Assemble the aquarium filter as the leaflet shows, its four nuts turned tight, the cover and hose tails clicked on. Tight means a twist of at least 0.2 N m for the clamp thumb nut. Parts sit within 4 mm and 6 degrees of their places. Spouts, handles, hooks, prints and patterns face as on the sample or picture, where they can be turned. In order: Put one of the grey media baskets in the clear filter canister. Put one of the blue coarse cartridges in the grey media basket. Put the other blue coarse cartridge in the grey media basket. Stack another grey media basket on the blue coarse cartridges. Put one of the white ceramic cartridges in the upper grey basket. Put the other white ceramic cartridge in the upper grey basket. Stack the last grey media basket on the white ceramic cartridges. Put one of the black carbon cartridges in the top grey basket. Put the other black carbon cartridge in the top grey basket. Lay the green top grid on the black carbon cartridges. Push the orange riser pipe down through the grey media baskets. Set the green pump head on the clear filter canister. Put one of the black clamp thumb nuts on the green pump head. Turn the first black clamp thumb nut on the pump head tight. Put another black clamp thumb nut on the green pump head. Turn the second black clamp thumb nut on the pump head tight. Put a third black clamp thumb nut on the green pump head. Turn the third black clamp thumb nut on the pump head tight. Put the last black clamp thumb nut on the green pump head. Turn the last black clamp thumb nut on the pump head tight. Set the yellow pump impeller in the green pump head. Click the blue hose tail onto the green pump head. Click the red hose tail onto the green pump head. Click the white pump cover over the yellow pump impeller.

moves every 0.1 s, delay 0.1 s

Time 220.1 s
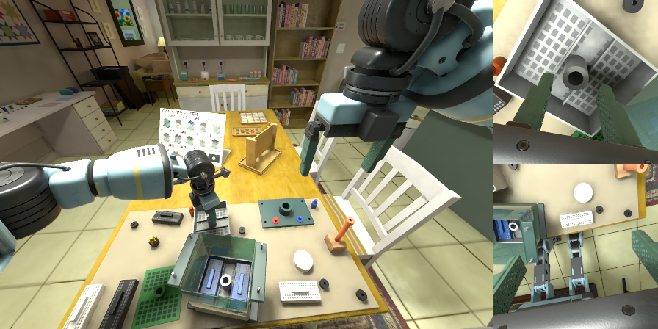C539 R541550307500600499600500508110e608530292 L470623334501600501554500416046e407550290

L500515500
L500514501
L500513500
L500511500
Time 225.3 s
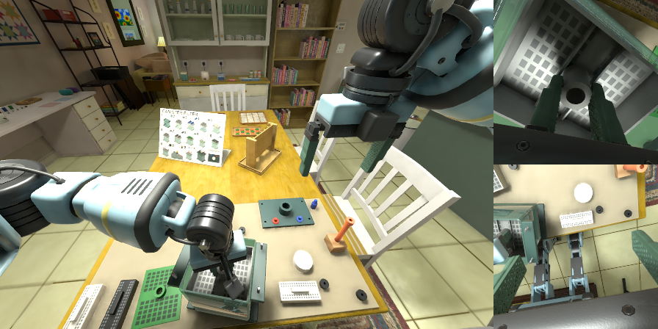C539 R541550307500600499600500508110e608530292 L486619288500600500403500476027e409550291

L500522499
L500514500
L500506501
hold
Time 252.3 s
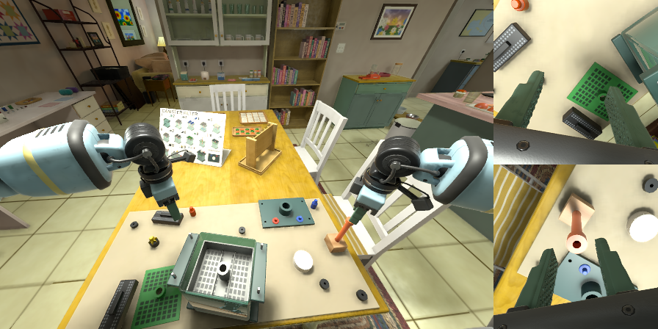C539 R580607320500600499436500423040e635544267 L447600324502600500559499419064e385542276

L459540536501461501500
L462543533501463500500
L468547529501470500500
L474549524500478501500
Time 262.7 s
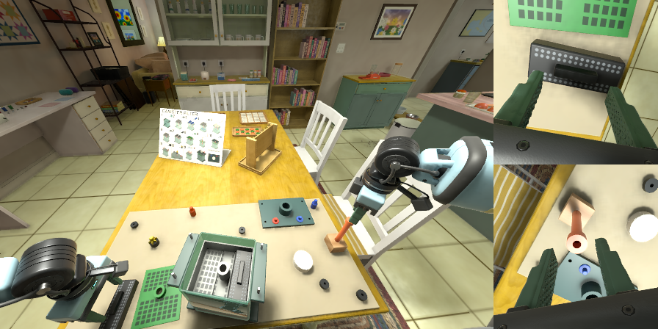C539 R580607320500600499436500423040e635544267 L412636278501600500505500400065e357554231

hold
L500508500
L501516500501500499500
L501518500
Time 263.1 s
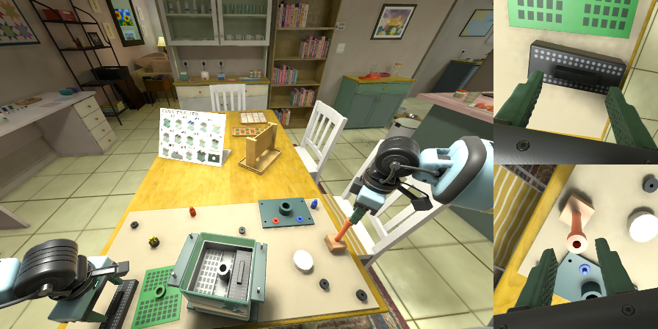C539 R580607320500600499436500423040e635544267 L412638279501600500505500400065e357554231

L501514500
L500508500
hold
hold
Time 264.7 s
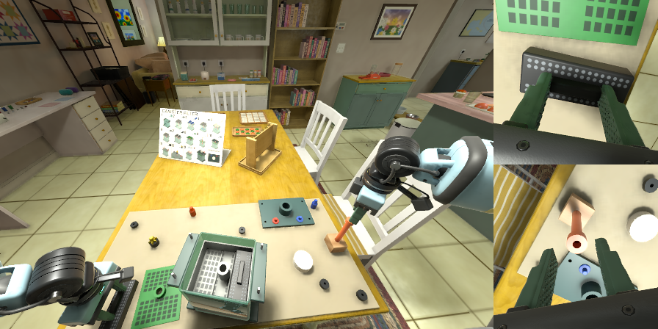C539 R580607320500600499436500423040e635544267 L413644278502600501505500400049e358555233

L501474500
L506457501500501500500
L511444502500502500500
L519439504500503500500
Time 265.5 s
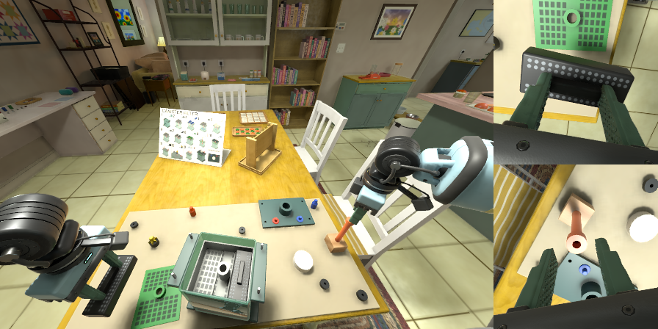C539 R580607320500600499436500423040e635544267 L427604281501600500498500400049e359545238

L553461510500505500500
L558467512499505500500e541475558
L561474512500505500500e547477555
L563483512500505500500e554481551
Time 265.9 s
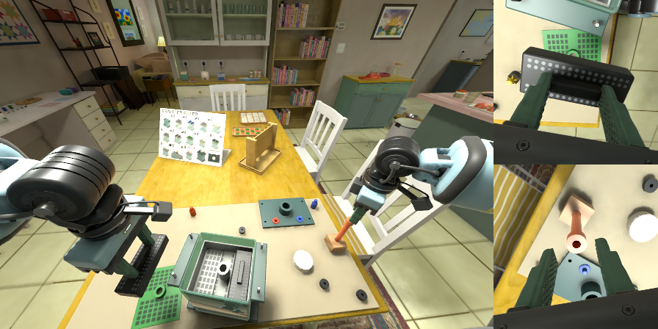C539 R580607320500600499436500423040e635544267 L451588285500600500490500400049e372535263

L562493511500504499500e555488544
L549508509500503499500
L532522506
L514531503
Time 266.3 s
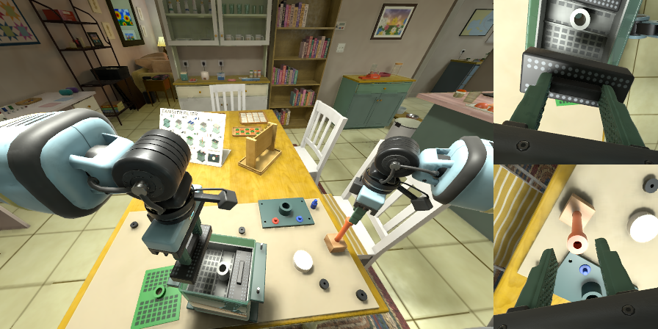C539 R580607320500600499436500423040e635544267 L474588289500600499485499401049e395530282

L502534502
L496531501
L496524500
L498513500
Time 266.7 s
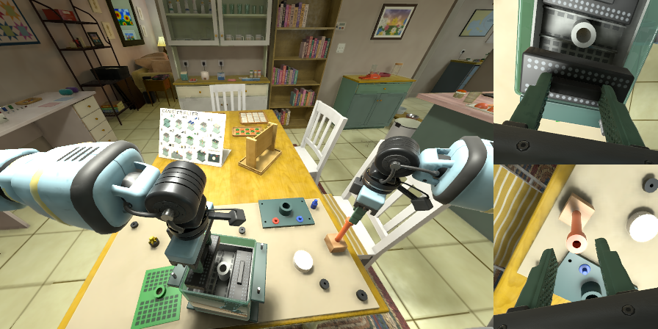C539 R580607320500600499436500423040e635544267 L475602290500600499485499401049e398538285

hold
hold
hold
L500505500
L500510500500499501500e504502502
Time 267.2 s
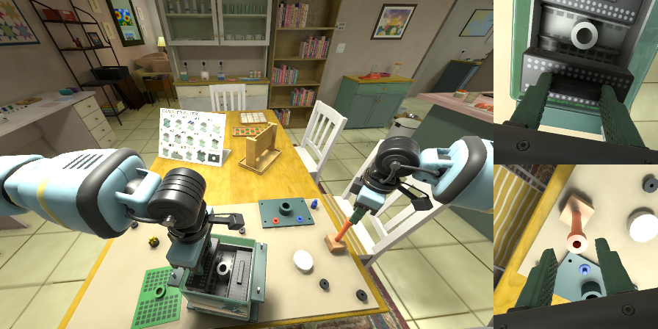C539 R580607320500600499436500423040e635544267 L475604290501600499485500401049e398540285

L500511500e503502502
L500509500
L500505500
hold
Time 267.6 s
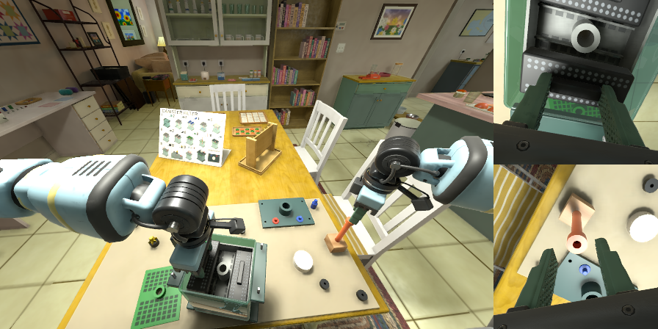C539 R580607320500600499436500423040e635544267 L475608290500600499486499401049e398541286

hold
hold
L500508500
L500515500
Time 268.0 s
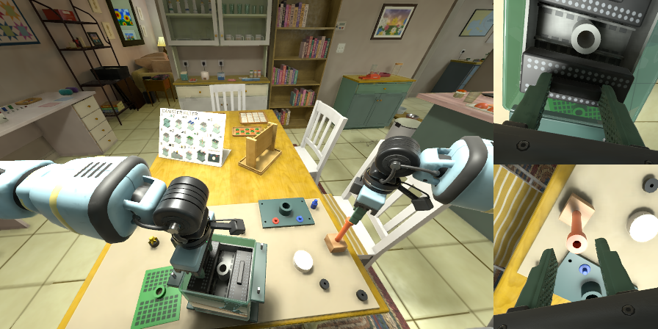C539 R580607320500600499436500423040e635544267 L475608290500600499486499401049e399541286

L500516500500500499500
L501513500
L501510500
L500508500
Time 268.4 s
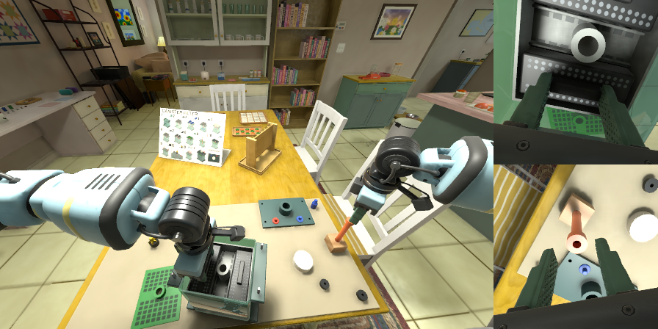C539 R580607320500600499436500423040e635544267 L476615290501600500486500401049e399545286

L500505500
hold
hold
L500500500500500500513
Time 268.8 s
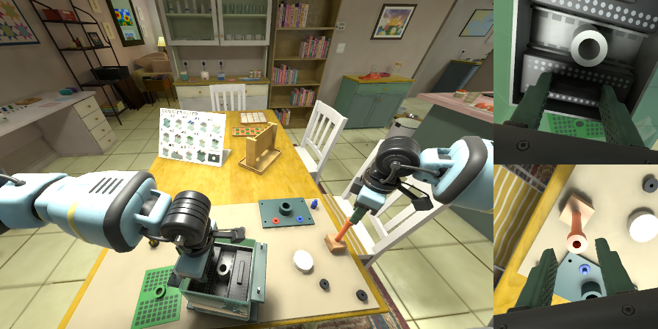C539 R580607320500600499436500423040e635544267 L476617290501600500486500401049e399547286

hold
hold
hold
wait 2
L500492500
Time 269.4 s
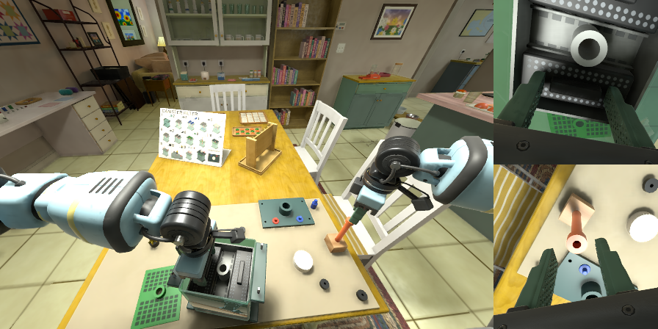C539 R580607320500600499436500423040e635544267 L476617290501600500486500401062e399547286

L499481500
L495467499500497500500
L489458498500492500500e486474490
L474458497500484500500e475474481
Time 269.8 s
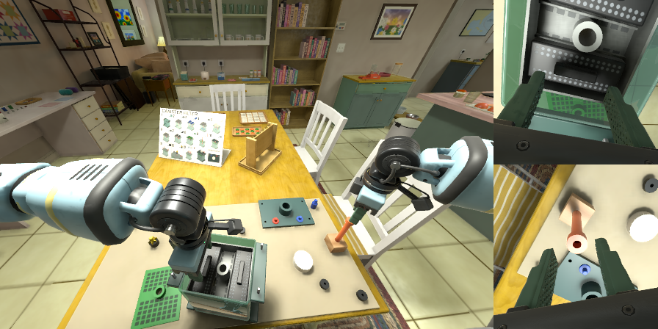C539 R580607320500600499436500423040e635544267 L474606290501600500489500401062e397542285

L459464495500476500484e462479470
L448487492499472500500e454495462
L446511492499471500500e453510458
L451534493499470500500e462521462
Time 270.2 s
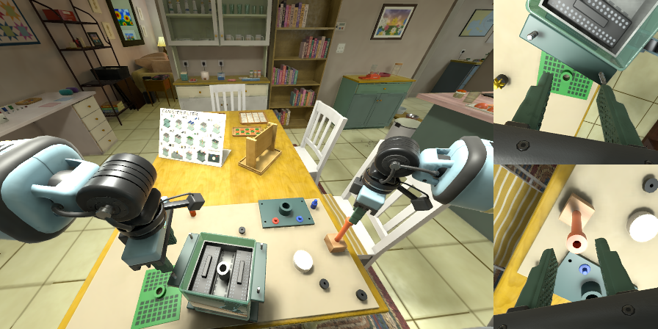C539 R580607320500600499436500423040e635544267 L456596288501600500525500403046e382535273

L461547495500470501500e473525470
L472556496500470501500e484528480
L480559497500471500500e492529487
L487559498500475500500e497529494
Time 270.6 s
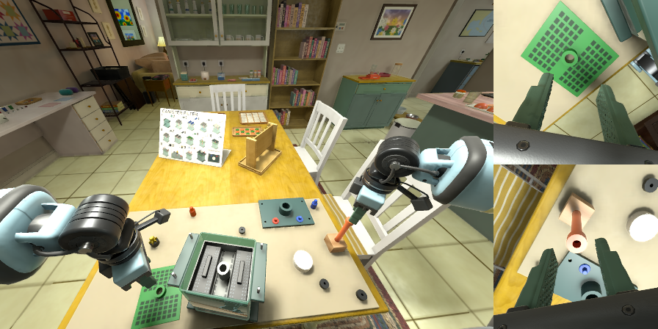C539 R580607320500600499436500423040e635544267 L440618286501600500565499424046e369545260

L492555499500481500500e502527499
L497544499500489500500e503521502
L499530500501496500500
L500515500501499500500
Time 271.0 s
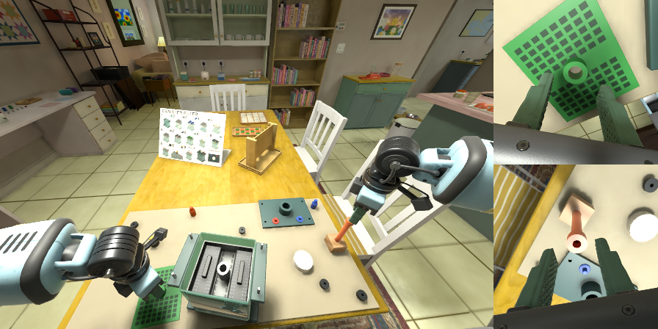C539 R580607320500600499436500423040e635544267 L437639285501600499582499442046e369556258

L500504500
hold
hold
L500509500
L500517500
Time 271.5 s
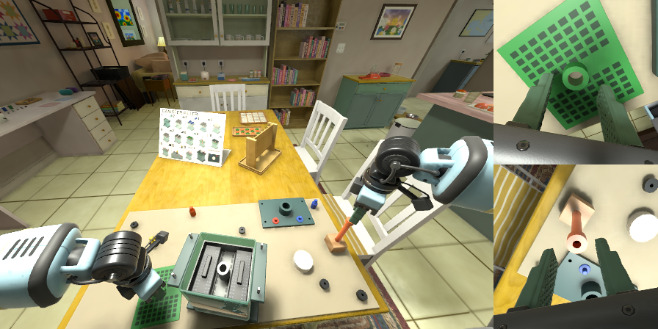C539 R580607320500600499436500423040e635544267 L437641285501600500582499443046e369558258

L500519500
L500515501
L500509500
L500503500
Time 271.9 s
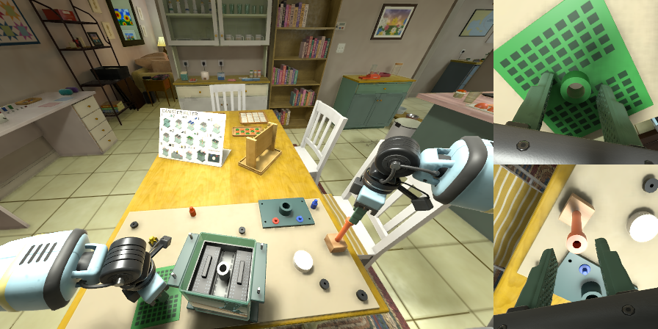C539 R580607320500600499436500423040e635544267 L437648285501600500582499443046e371562259

hold
L500500499500500500460
L500500500500500500460
L500500500500500500461
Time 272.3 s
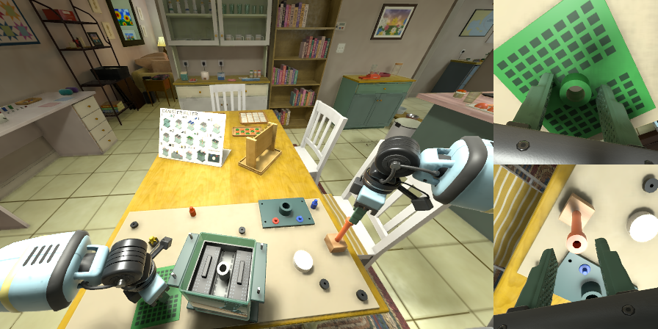C539 R580607320500600499436500423040e635544267 L437649285501600500582499443046e371562259

hold
hold
hold
L500489500
L500475500
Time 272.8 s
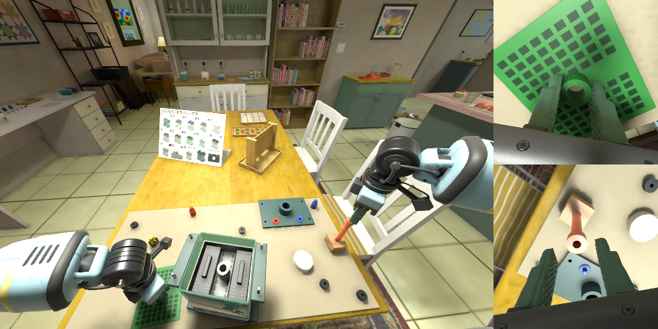C539 R580607320500600499436500423040e635544267 L437649285501600500582499443029e371562259

L500459501e495478497
L500448500e494472496
L497440501499502500500e492471491
L493438501499506500500e491472487
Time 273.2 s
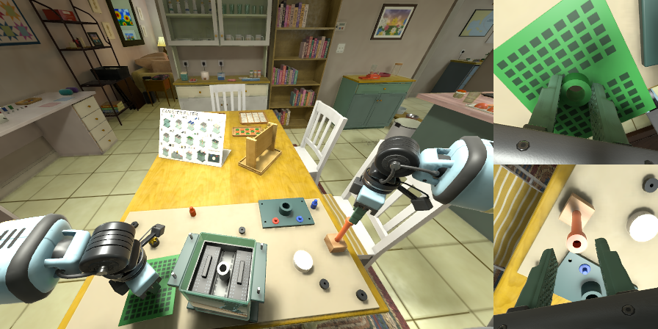C539 R580607320500600499436500423040e635544267 L437633286501600500582499442029e368554257

L492437503500519500500e492471487
L495437503500532500500e495472490
L507440504499541501500e503475504
L520446504499546501500e513474518
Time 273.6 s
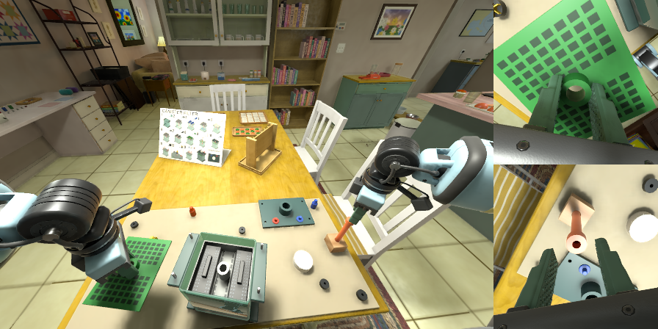C539 R580607320500600499436500423040e635544267 L435602287501600500557499418029e365542252

L537458505500548500500e524477532
L550469505500548500500e534479542
L558484503500548500500e544487548
L561497502500547500500e549494547
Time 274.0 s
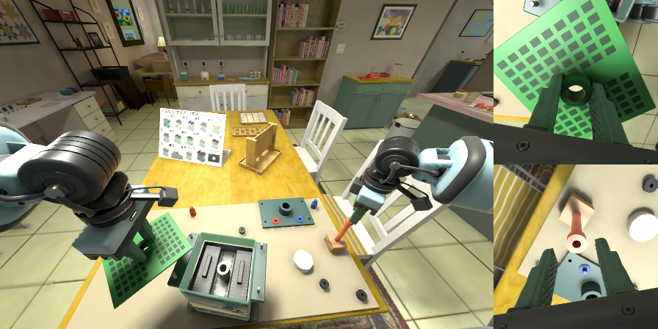C539 R580607320500600499436500423040e635544267 L452585288500600500488500401029e375532265

L561508502500546499500e552502543
L558516502500544499500e552507537
L548523501500533499500
L536526500500521499500
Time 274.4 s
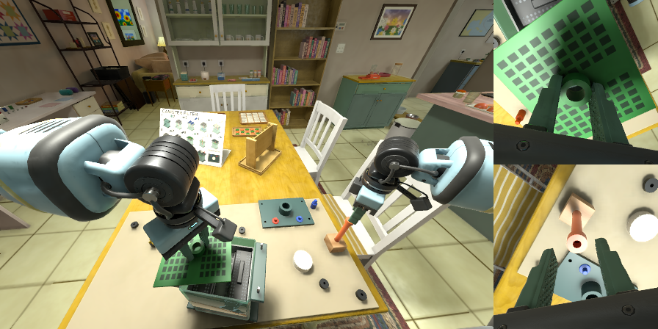C539 R580607320500600499436500423040e635544267 L475589289500600499434499425029e397532284

L521525500500511499500
L509521501501504500500
L503513500
hold
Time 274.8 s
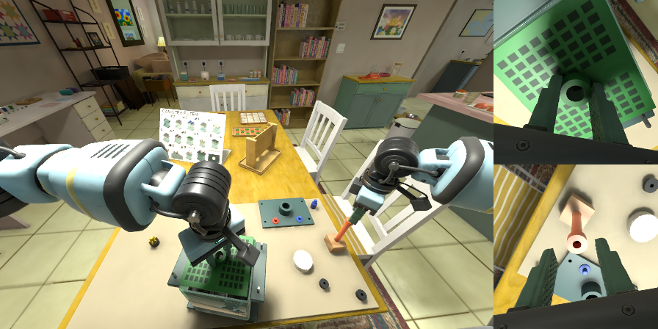C539 R580607320500600499436500423040e635544267 L486600289500600500420500441029e408538290

hold
hold
L499505501499500500500
L499511501
L499512500
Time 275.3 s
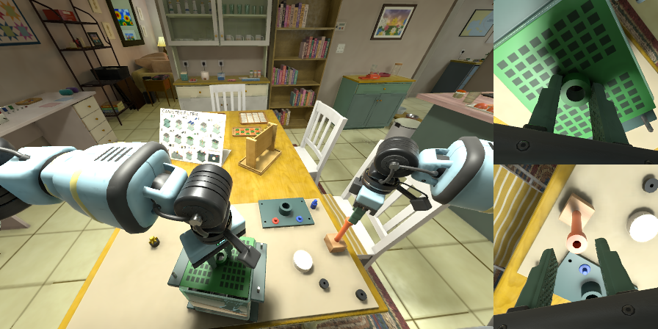C539 R580607320500600499436500423040e635544267 L486601289500600499420500441029e408539290

L500509500
L500505500
hold
hold
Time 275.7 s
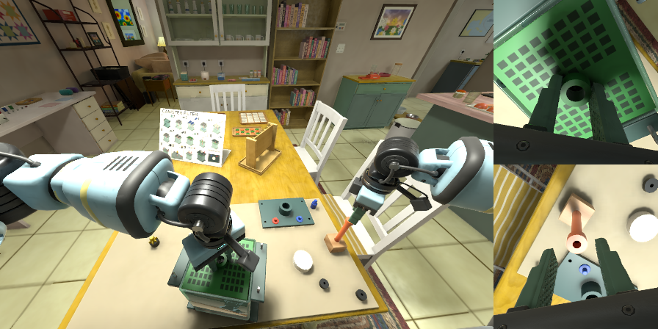C539 R580607320500600499436500423040e635544267 L486605289500600499420499441029e408542290

L501509500500500499500
L501518499
L500518499
L500512500
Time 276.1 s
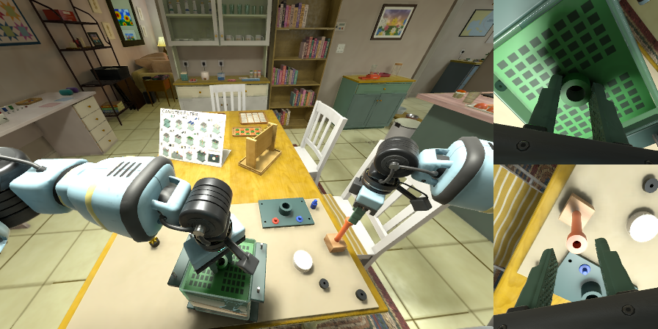C539 R580607320500600499436500423040e635544267 L486609289501600499420500440029e408544290

hold
L500501500
hold
hold
R499509501 L500500500500500500515
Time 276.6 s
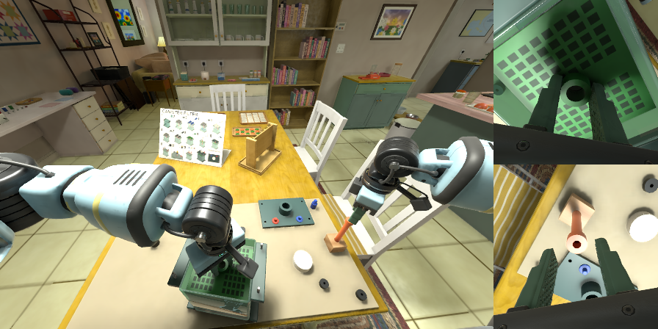C539 R580607320500600499436500423040e635544267 L486612289501600499420500441029e408546291

R498517501
R498519501
R499515500
R500508500
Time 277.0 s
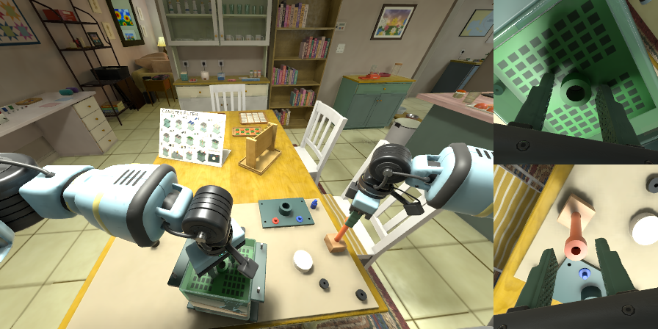C539 R580612321500600499436500423040e634546268 L486612289501600499420500441044e408546291

hold
hold
R500500500500500500460
hold
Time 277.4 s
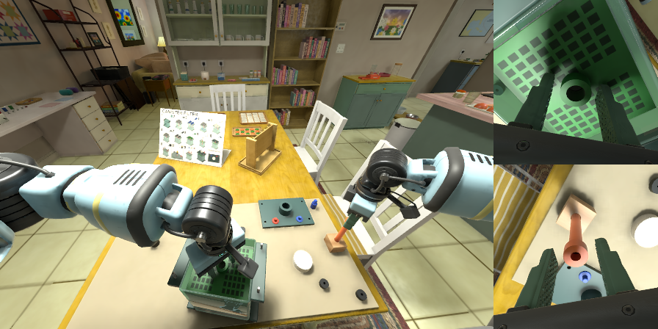C539 R580615321500600499436500423040e634547268 L486612289501600499420500441044e408546291

hold
hold
hold
hold
R500491500 L500491500
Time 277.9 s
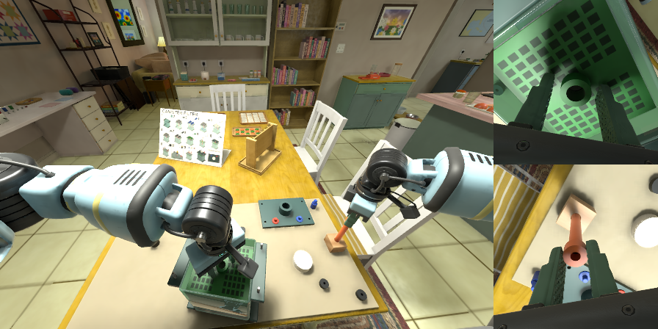C539 R580615321500600499436500423023e634547268 L486612289501600499420500441044e408546291

R500481499 L500481502500499500500
R500475499 L497473512500494500500e496481498
R499472499 L493470525500485500500
R495466498500499500500 L489479539500472500500
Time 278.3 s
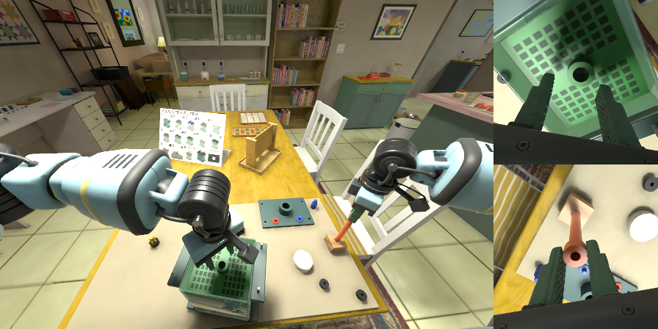C539 R580606320500600499436500423023e635545267 L485603292501600499424500435044e407541290

R489459497500497500500 L487492549500461500492
R476455492499493500500e490481512 L485504552500455500500
R464453488499489500500 L485511550500454500500
R455454485500484500500 L485517550500453501500
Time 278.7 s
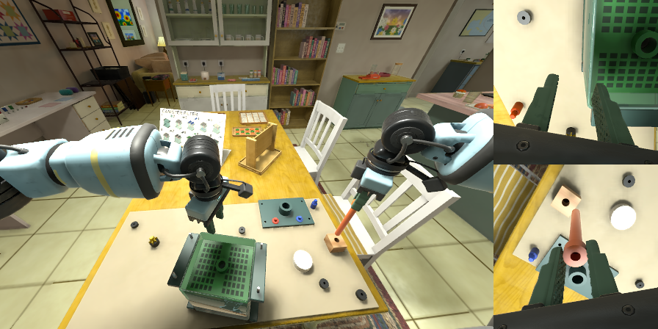C539 R572589318500600499442499419023e633540270 L479601313501600499474500404036e405539289

R451461483500481500500 L487523547500454501500
R448463483500480500500e470475528 L488528545501453500500
R446467482500480500500e465474528 L489533542501455500500e513516506
R444471481500480500500e459476528 L489540536501459501500
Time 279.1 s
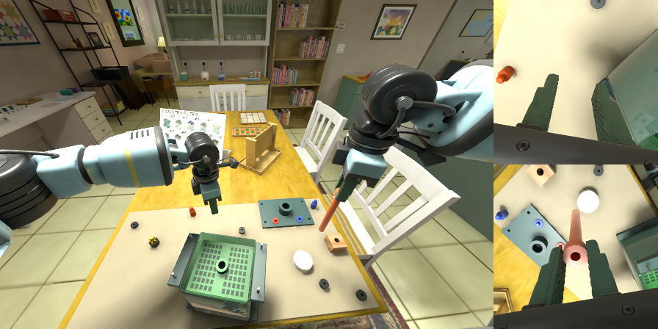C539 R550571311501600500467500406023e622529280 L474611333501600499542499409036e408544290

R443473481500480500500e457477526 L492541529501466501500
R441478480499480500500e452480525 L496541516500479500500
R440480481500481501500e448480521 L499529508501491500500
R439485479500480501500e445483518 L500517501
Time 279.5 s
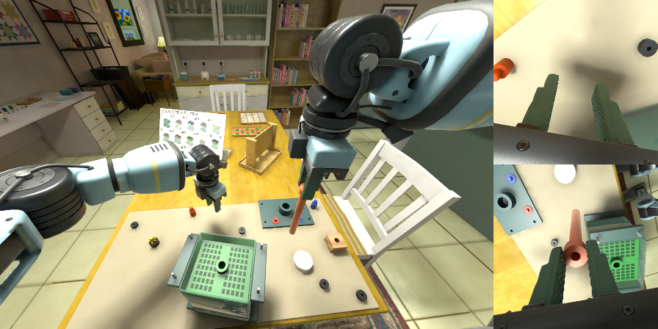C539 R525560302501600500497500400023e603519292 L471627344501600499576499435036e415553292

R438487479500480501500e441484514 L500503501
R438498479499482500500
R441508481500484500500
R452519485500488501500
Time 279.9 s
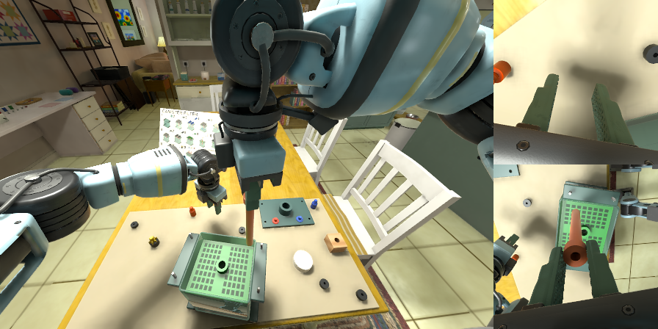C539 R498556293501600499525499403023e577513299 L471629344501600500576499436036e416555293

R467527489500493501500
R483527495
R494523499
R499513500
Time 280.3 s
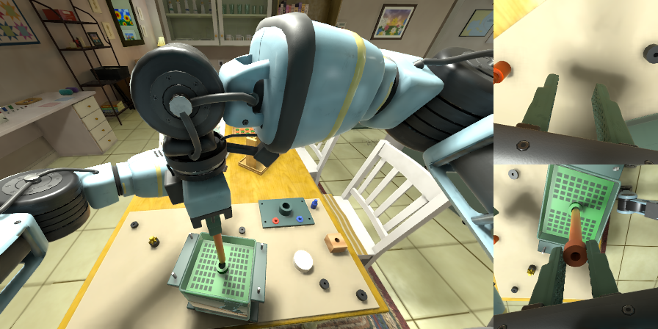C539 R485567289500600500534499406023e561517301 L471629344501600500576500435036e416555293

R500504500
R500500500500499500500
hold
R501500500500500500500
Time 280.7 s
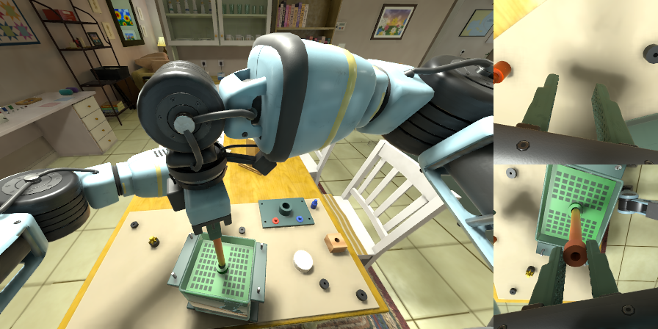C539 R485569289500600499534499406023e561518302 L471629344501600500576500435036e416555293

R501501501
R500506501
R499511500
R499512500
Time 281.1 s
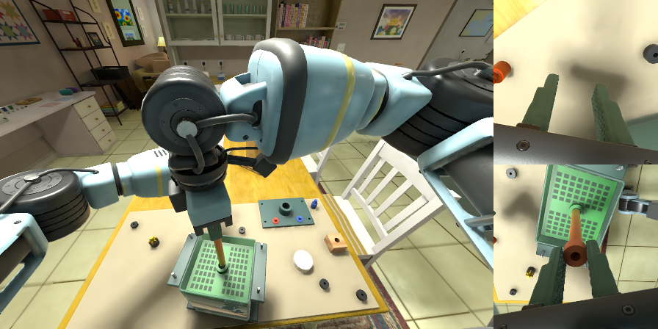C539 R485571289500600499534499406023e561519302 L471629344501600500576500435036e416555293

R500510500
R500505500
hold
hold
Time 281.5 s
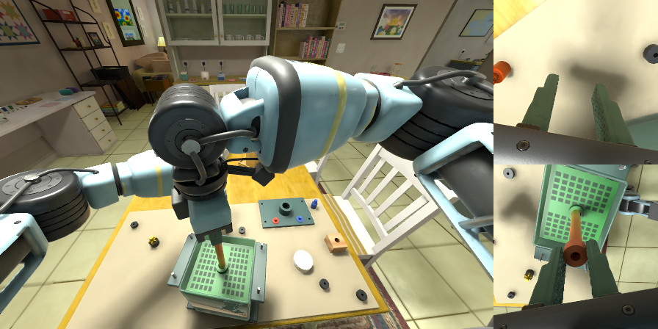C539 R485574289500600499534499406023e561521303 L471629344501600500576500435036e416555292

R500508500
R500517500e501506502
R500521500e499507502
R500521500
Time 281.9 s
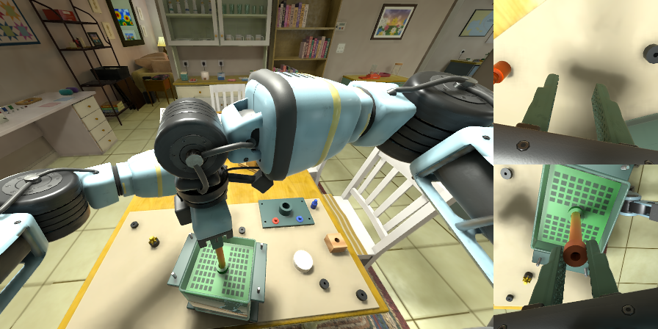C539 R485579289500600499534499406023e561523303 L471629344501600500576500435036e416555292

R500521499
R499521499
R500521500
R500518500
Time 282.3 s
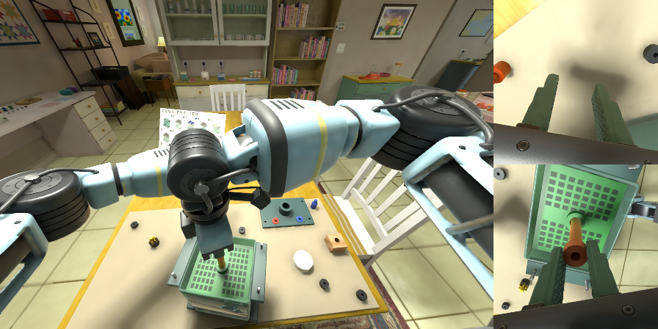C539 R485588289500600499534499406023e560527305 L471629344501600500576500435036e416555292

R500511500
hold
hold
R500507500
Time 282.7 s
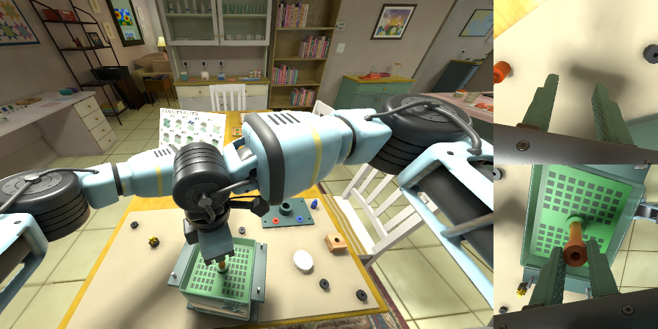C539 R485592289500600499534499406023e560530305 L471629344501600500576500435036e416555292

R500514500
R500518500
R500518500
R500518500500500501500
